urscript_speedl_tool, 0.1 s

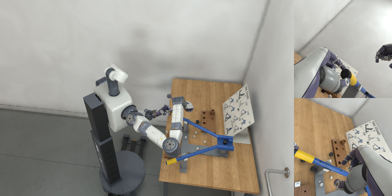R 241 1341 1222, 0 100 0, 72 0 70, 26, tips 15 18 124, 15 75 125, 6 43 74, -10 40 65, -21 39 60. L 154 1488 1359, 70 -20 -69, -51 53 -67, 12, tips 14 -28 124, 16 -64 125, 7 -45 62, -11 -43 56, -22 -42 51. Base. Camera 2425, -2 70 72, 100 3 0

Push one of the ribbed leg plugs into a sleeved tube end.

speedl(in_tool([0.000, 0.000, 0.000, 0.00, 0.00, 0.00]), a=5) # right
rq_move(185) # right
set_thumb([0.000, 0.000, 0.000]) # right
set_index([0.000, 0.000, 0.000]) # right
set_middle([0.000, 0.000, 0.000]) # right
set_ring([0.000, 0.000, 0.000]) # right
set_little([0.000, 0.000, 0.000]) # right
speedl(in_tool([0.000, 0.003, 0.007, 0.00, 0.00, 0.00]), a=5) # left
rq_move(255) # left
set_thumb([-0.014, 0.122, 0.035]) # left
set_index([-0.022, -0.126, 0.041]) # left
set_middle([0.000, 0.000, 0.000]) # left
set_ring([0.000, 0.000, 0.000]) # left
set_little([0.000, 0.000, 0.000]) # left
set_base([0.000, 0.000, 0.00])
